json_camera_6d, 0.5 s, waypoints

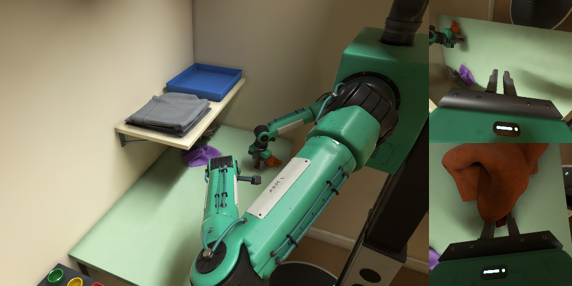R 232 127 1488, -1 82 57, 76 37 -53, 26. L 60 169 967, 17 46 87, -33 86 -39, 13. Base. Camera 953, 2 -83 -56
{"right": {"position": [0.232, 0.127, 1.488], "rotation": [0.646, -0.426, 0.633, 0.763, 0.375, -0.527], "gripper": 0.026}, "left": {"position": [0.060, 0.169, 0.967], "rotation": [0.928, 0.221, -0.300, -0.330, 0.862, -0.386], "gripper": 0.013}, "base": [0.000, 0.000, 0.000]}

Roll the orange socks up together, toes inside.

{"right": {"position": [0.232, 0.127, 1.489], "rotation": [0.646, -0.423, 0.635, 0.763, 0.374, -0.527], "gripper": 0.020}, "left": {"position": [0.060, 0.169, 0.967], "rotation": [0.928, 0.221, -0.300, -0.330, 0.862, -0.386], "gripper": 0.013}, "base": [0.000, 0.000, 0.000]}
